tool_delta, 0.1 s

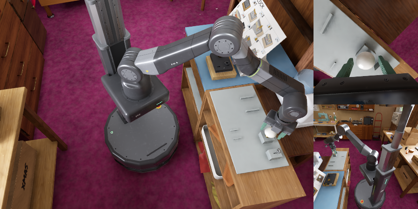R 480 962 439, 0 100 0, 81 0 -59, 68. Base. Camera 1044, -3 85 53, 100 4 0

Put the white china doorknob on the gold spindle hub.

R500500519
